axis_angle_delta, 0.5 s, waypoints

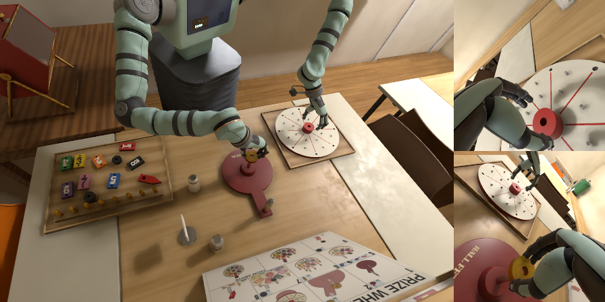R 543 -144 112, 3 -1 -100, 49 87 1, 34, tips 13 14 104, 18 60 105, 4 60 105. L 555 179 71, 0 0 -100, -100 -6 0, 57, tips 13 -5 105, 18 -74 106, 3 -75 105. Base. Camera 765 -479 706, -40 39 -83, 62 78 7

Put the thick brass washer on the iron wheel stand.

right position: -0.1 0.0 -1.5; gripper: 1.9; thumb: 0.2 2.8 -0.8; index: -0.1 -1.7 -0.5; middle: 0.1 -1.0 -0.3
left position: 0.0 0.0 0.0; rotation: -0.44 0.14 -0.89 0.5; gripper: 5.7; thumb: 0.0 0.0 0.0; index: 0.0 0.0 0.0; middle: 0.0 0.0 0.0
base: 0.0 0.0 0.0
